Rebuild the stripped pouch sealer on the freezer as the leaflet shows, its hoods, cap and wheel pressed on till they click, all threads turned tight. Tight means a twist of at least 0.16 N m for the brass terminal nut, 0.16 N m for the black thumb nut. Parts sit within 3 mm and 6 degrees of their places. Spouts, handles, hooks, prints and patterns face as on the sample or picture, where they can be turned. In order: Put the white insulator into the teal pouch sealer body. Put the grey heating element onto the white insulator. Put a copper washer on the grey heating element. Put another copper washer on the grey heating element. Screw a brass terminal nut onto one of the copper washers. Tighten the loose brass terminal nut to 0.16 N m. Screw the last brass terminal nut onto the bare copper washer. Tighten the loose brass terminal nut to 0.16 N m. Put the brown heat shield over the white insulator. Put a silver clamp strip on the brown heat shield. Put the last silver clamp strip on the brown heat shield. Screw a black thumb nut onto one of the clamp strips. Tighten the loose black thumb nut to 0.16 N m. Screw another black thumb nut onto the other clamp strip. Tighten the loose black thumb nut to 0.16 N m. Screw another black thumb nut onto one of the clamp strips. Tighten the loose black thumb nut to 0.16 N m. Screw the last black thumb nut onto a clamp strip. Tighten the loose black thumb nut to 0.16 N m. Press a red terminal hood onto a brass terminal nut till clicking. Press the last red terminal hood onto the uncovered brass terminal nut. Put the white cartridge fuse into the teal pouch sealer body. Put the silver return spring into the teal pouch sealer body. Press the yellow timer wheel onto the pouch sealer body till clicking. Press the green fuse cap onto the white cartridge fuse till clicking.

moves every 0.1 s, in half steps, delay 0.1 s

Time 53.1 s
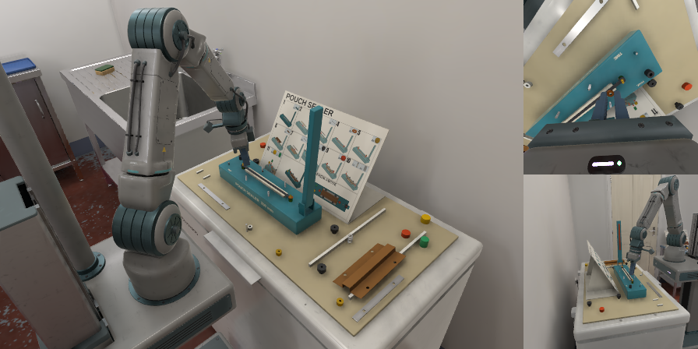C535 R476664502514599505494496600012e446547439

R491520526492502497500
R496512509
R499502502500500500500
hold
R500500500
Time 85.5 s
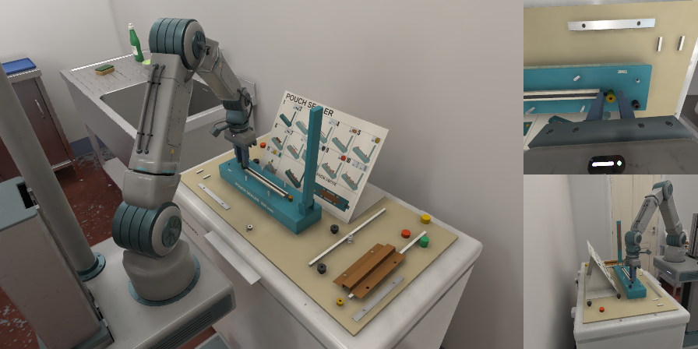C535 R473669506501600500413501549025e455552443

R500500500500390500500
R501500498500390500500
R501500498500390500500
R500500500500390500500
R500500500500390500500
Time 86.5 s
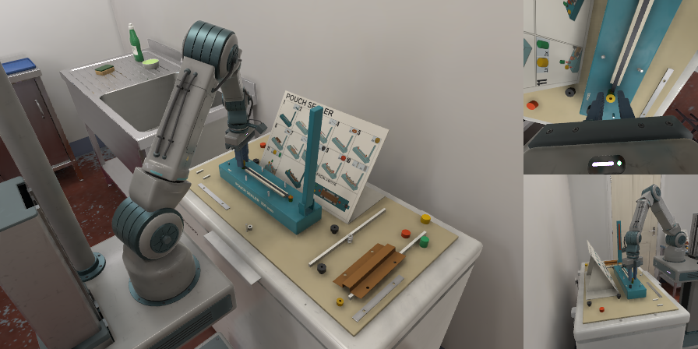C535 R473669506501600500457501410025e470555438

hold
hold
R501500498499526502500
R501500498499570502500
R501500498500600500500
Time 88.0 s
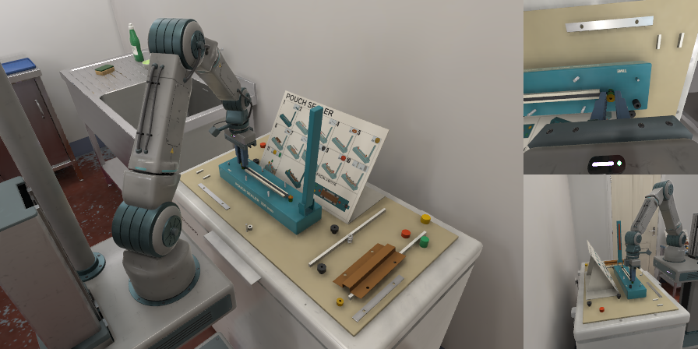C535 R473669506501600500442500581015e452552444

hold
R501500498500546500500
R501500498500592500500
R501500498500608500500
R501500498500610500500
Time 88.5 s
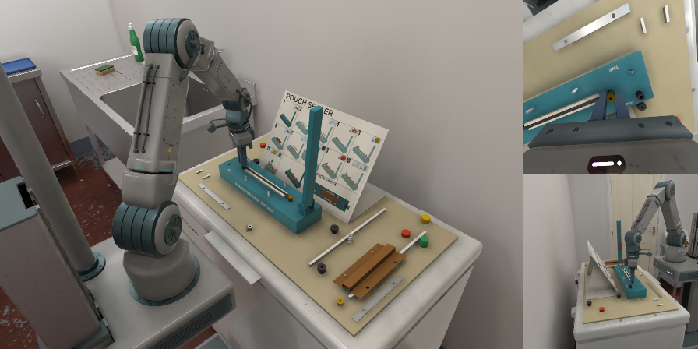C535 R473669506501600500484500599015e447552446

R501500498500610500500
R501500498500610500500
R501500498500612500500
R501500498500612500500
R501500498500612500500
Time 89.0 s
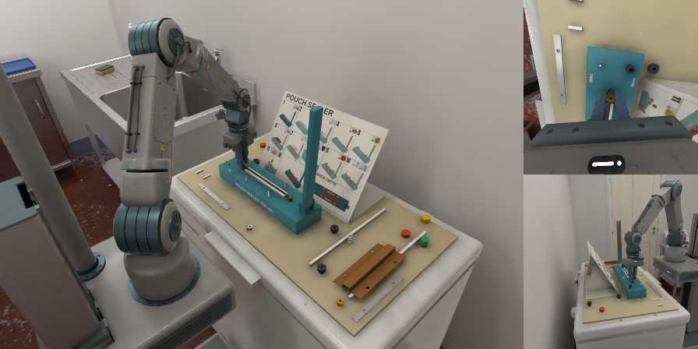C535 R473669506500600500576500564015e438553449

R501500498500606500500e474506511
R501500498500568500500
hold
R501500498500508500500
hold
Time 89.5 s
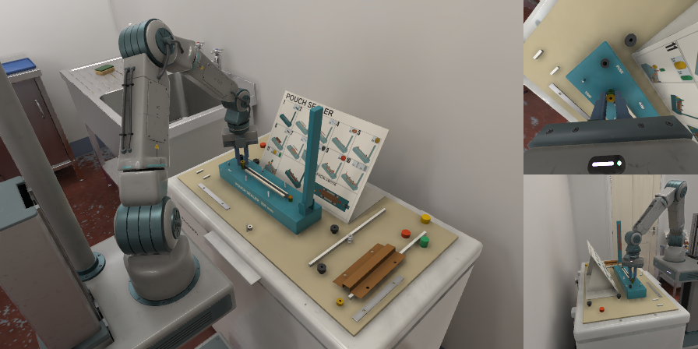C535 R473669506500600500599500511015e435554450

hold
R500500500498504499511
hold
hold
hold
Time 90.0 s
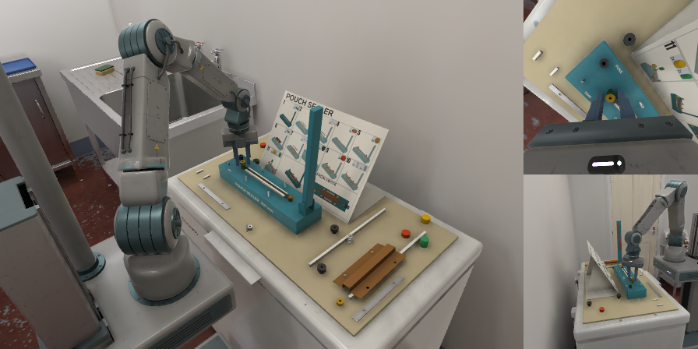C535 R473669506500600500600500509026e434554451

hold
hold
R501482496500498500500
R502466487500494500500
R511470458502484501500
R521486428500470500500
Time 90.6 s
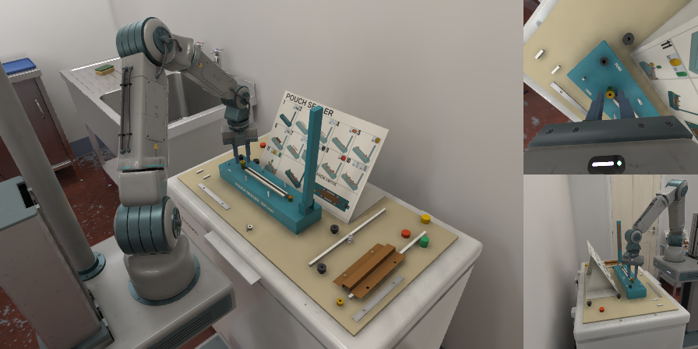C535 R473665504500600500599500513026e435551446

R529496407499462502500
R533498400499458502511
R535502396500456500500
R533504395500454500500
R535504396500454500500
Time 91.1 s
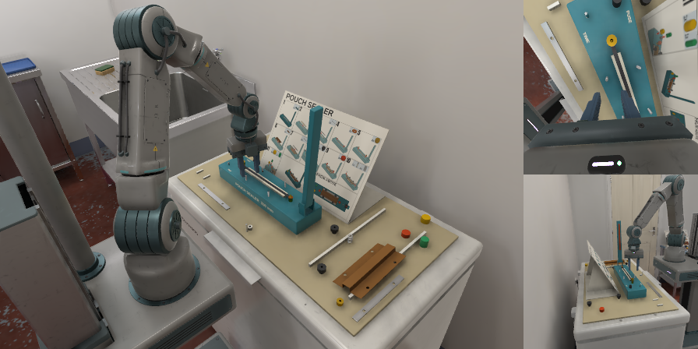C535 R482664478500600500588500548037e442542430

R537504398500456500500
R538506399498456499500
R541508398498456499500
R543510400499456502500
R547512400499456502500
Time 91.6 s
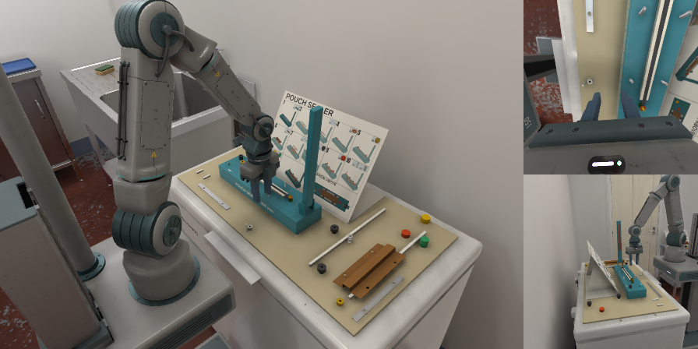C535 R492666450500600500560499580037e450538417

R550512403498456499500
R551514406498456499500
R552516407500456500500
R555518406500456500500
R557520408498456499500
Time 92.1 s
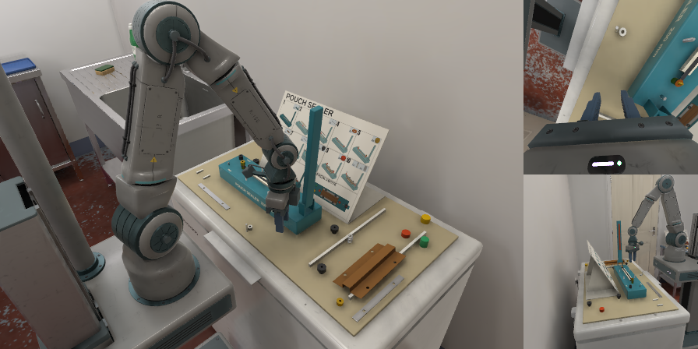C535 R506670424500600500524500597037e460539410

R558520409498458499500
R559518412500458500500
R560516410500456500500
R560516410500458500500
R557514413498460499500
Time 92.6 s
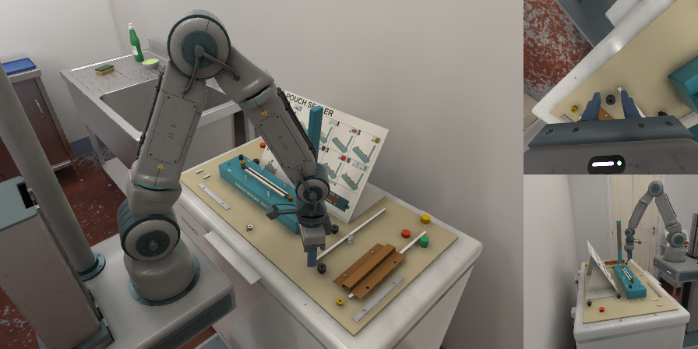C535 R522675399500600500484500599037e476543400

R550512423498464499500
R544512435500468500500
R532516451500476500500
R521516468498484499500
R511510486
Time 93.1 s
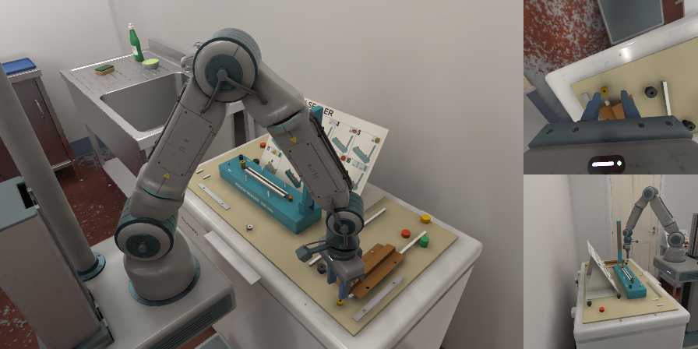C535 R533679381500600500456500590037e485548391

hold
hold
hold
hold
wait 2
R498512499
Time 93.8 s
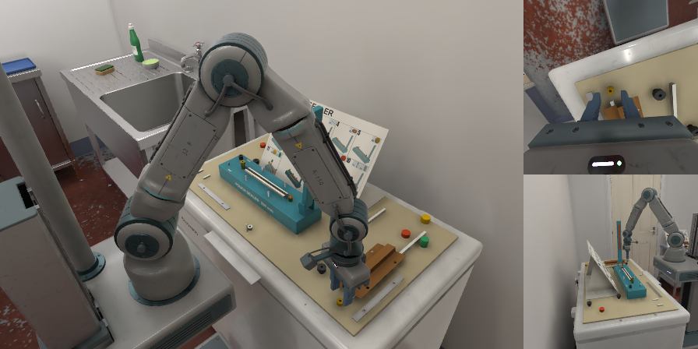C535 R534680380500600499455501589037e486549391

R497524498
R497528498
R498524499
R500516500
R500510500
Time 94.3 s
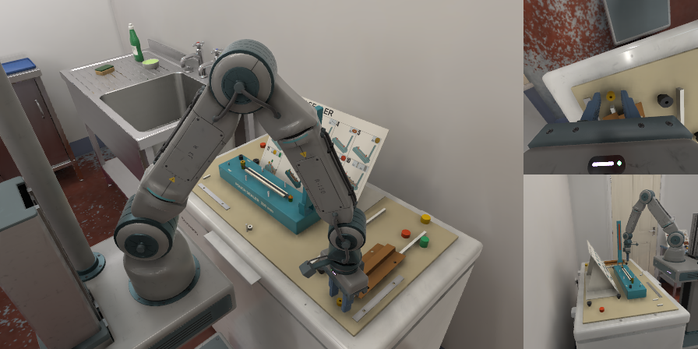C535 R534686380500600499455501589037e490552390

R500506500
hold
hold
R500498500502500501471
hold
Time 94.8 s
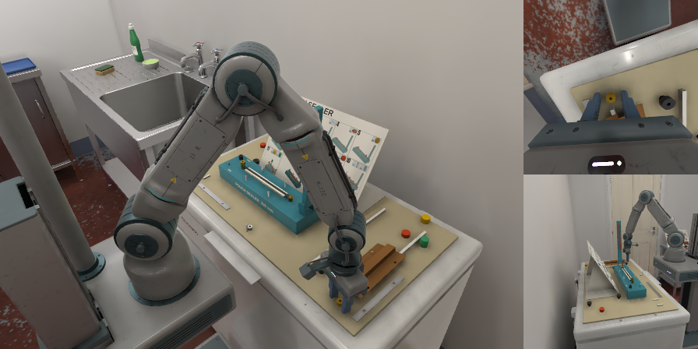C535 R534686380500600500455500589015e491552390

hold
hold
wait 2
R496486505500496500500
R490472513500492500500
R476470532500484500500
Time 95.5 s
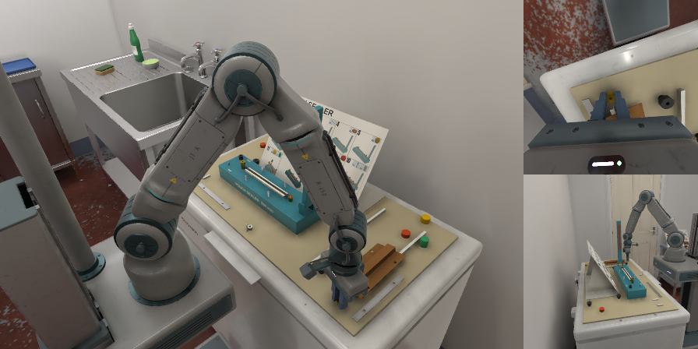C535 R533684381500600500453500588015e488550390

R463476552500472500500
R453478570500462500500
R449478579500458500500
R446478582500456500500
R448480583500456500500
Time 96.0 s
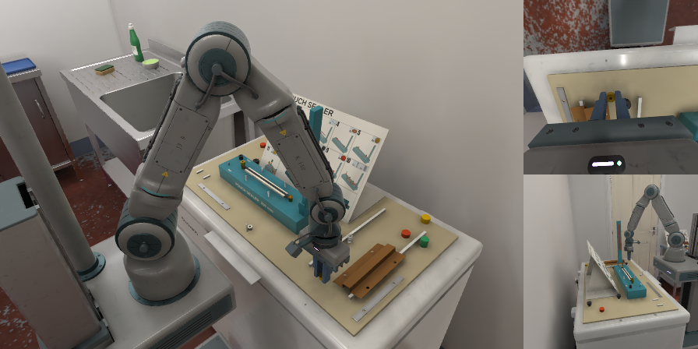C535 R520677400500600500425501567015e476543397

R449478584500456500500
R451478586502454501500
R453478587502454501500
R454480588500454500500
R456480589500454500500
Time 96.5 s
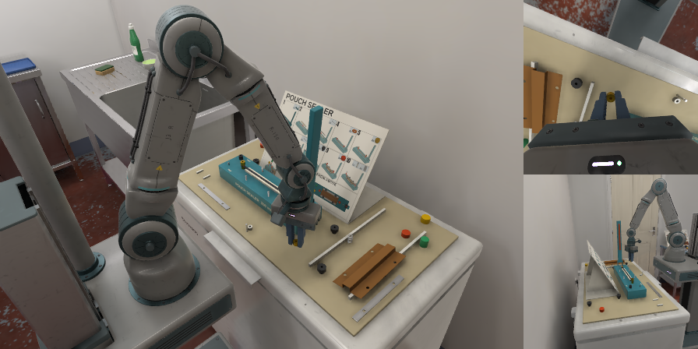C535 R508672421501600500406501534015e465539403

R459482589500454500500
R465482591502454501500
R478482593502454501500
R500480590500454500500
R523478582500458500500
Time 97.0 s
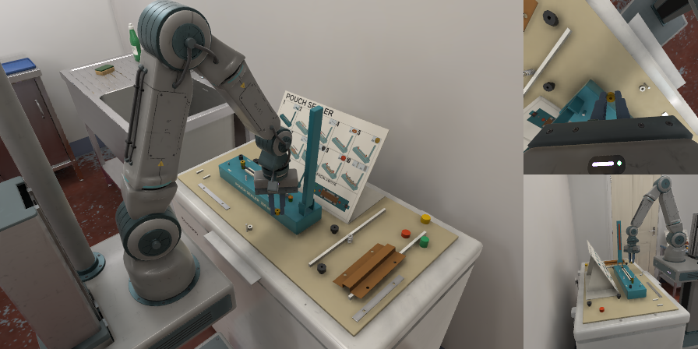C535 R500667445501600500400501490015e462539409

R541482566502466501500
R547492548502474501500
R538506529500482500500
R524516515500490500500
R511512506
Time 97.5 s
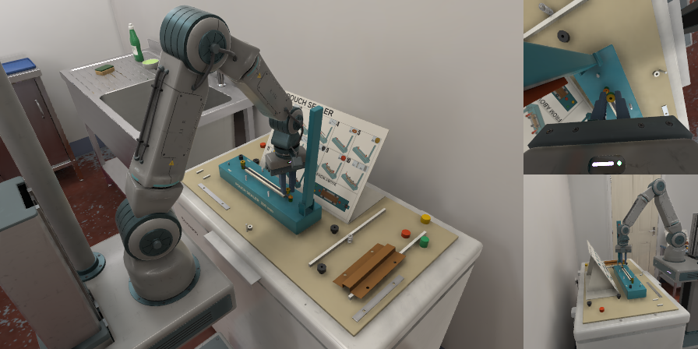C535 R509665459500600499406500465015e470544414

R504504501
R500500500
hold
hold
hold
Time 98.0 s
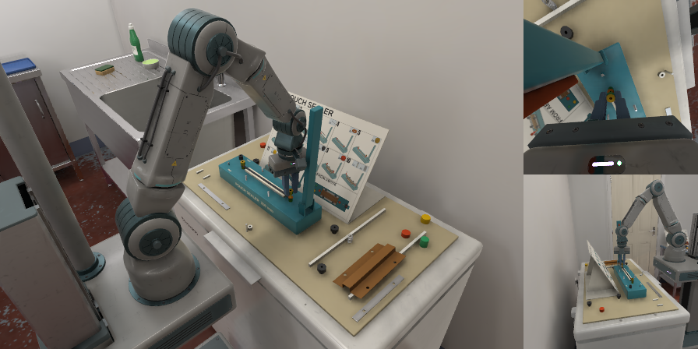C535 R510666460501600500407500464015e471544414

hold
R500502500
R500506500
R501508498
R501508498
R500508500
R500508500
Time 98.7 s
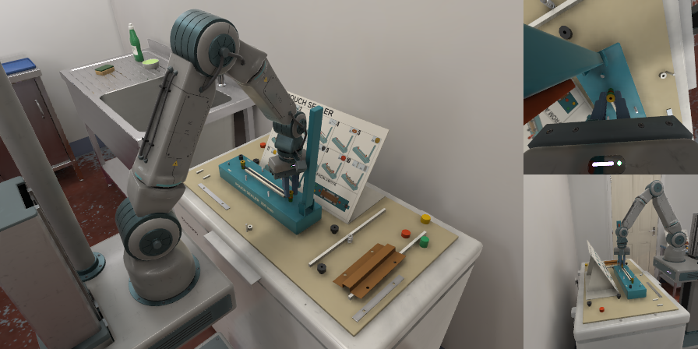C535 R510668460500600500407500464015e472545415

hold
hold
R500502500500542500500
R498502499500584500500
R498502499500602500500
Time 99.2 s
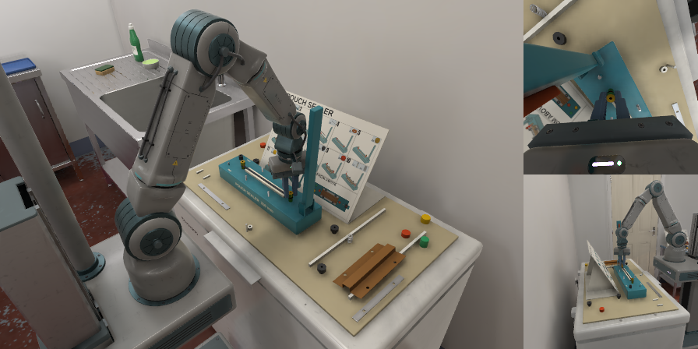C535 R510668460500600500400500494015e471545417

R498502499500604500500
R500502500500604500500
R500502500500604500500
R500502500498604499500
R500502500498604499500
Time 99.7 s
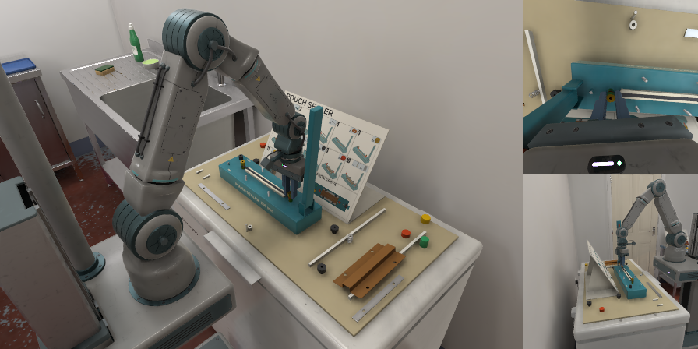C535 R510668460500600500438500578015e466544422

R500502500500604500500
R500500500500604500500
R500500500498604499500
R500500500500604500500
R500500500500602500500e477504528
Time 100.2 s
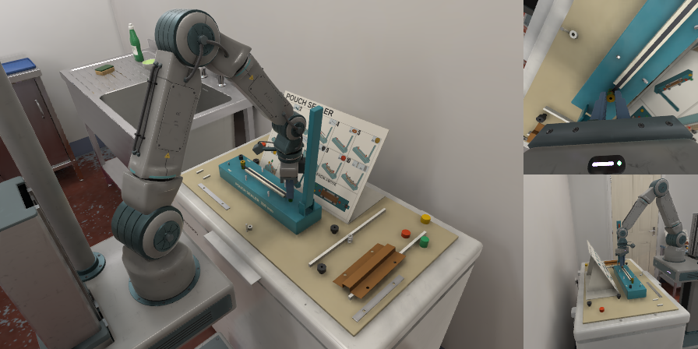C535 R510668460500600501529499596015e461545427

R500500500498602499500
R500500500500602500500
R500500500500602500500
R500500500499602502500
R500500500499602502500
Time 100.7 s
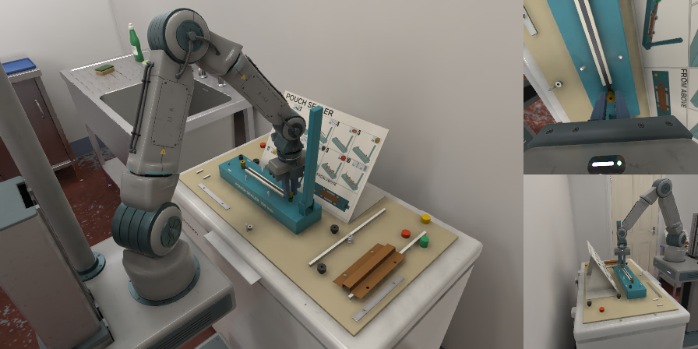C535 R510669460500600500595500531015e455546434

R500500500499602502500
R498500499499602502500
R498500499499602502500
R498500499499602502500
R498500499499602502500
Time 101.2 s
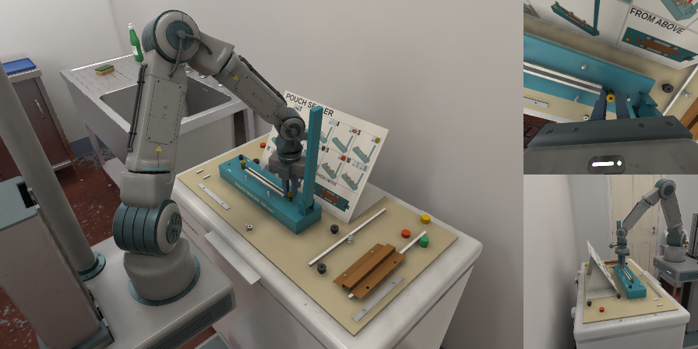C535 R510669460500600500580500440015e449549442

R498500499499596502500
R498500499499560502500
hold
hold
R498500499499500502500
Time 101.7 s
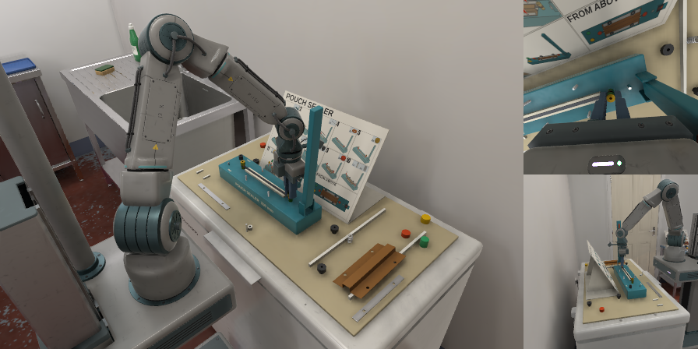C535 R510669460500600500544500410015e446552446

hold
hold
R498500499502500501510
R498500499502500501509
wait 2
R502500501500492500500
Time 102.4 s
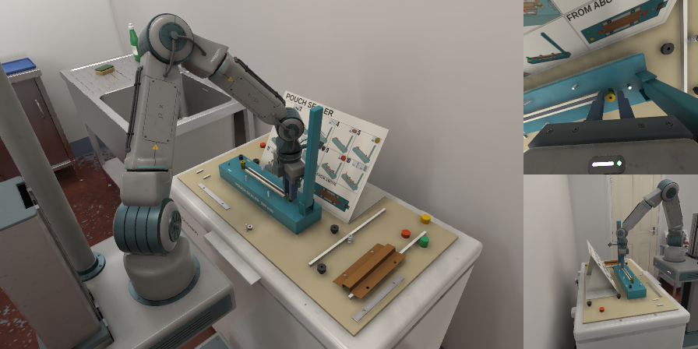C535 R510669460500600500544500410024e446552446

R500502500500456500500
R500502500500418500500
R501500498500400500500
R500500500500396500500
R500500500500396500500
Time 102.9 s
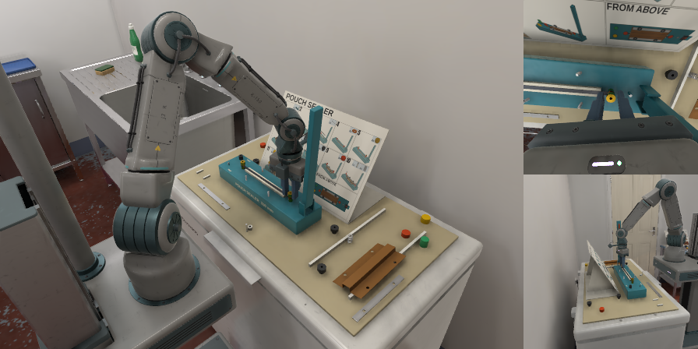C535 R510669460500600500592500461024e451549440

R500500500500396500500
R500500500500396500500
R500500500500396500500
R500500500500396500500
R501498498502398501500
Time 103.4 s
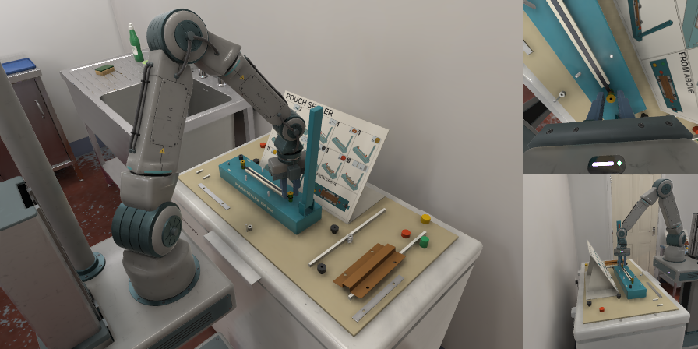C535 R510669460501600500584500555024e457546433

R500498500500398500500
R500500500500396500500
R498500499500396500500
R501500498500396500500
R500500500500396500500
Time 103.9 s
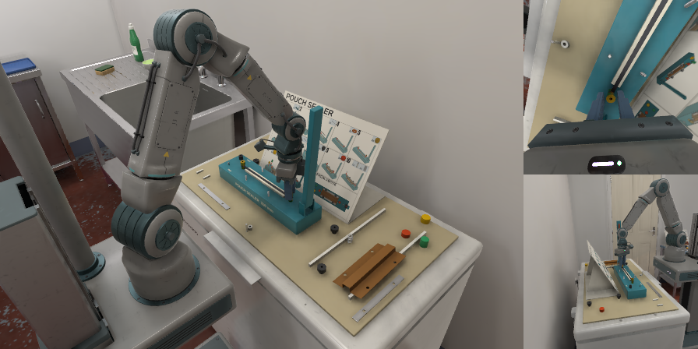C535 R510669460501600500512500599024e462545426

R499500502500396500500
R500500500500396500500
R501500498500396500500
R500500500500396500500
R500500500500404500500
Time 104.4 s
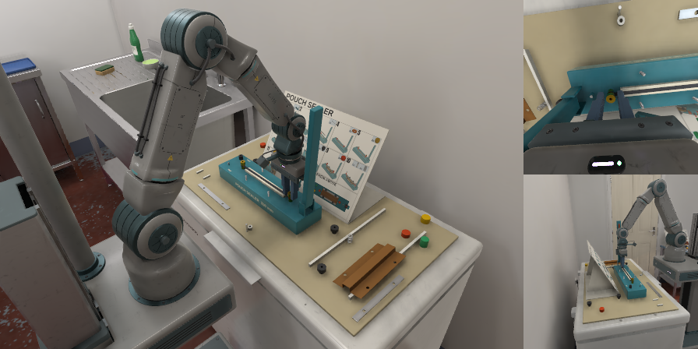C535 R510669460501600500424500565024e467544421

R500500500500440500500
R500500500500478500484
hold
hold
hold
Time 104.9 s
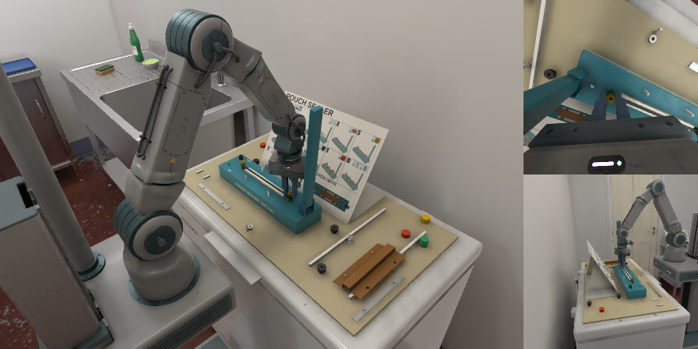C535 R510669460501600500406501533015e469544419

R500500500500508500500
R500500500500544500500
R500500500500584500500
R500500500499602502500
R500500500499604502500
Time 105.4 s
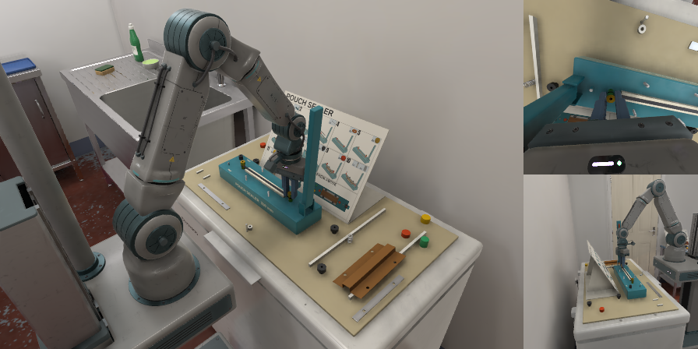C535 R510669460501600500427500569015e466545422

R500500500500604500500
R500500500500604500500
R500500500500604500500
R500500500500604500500
R500500500500604500500
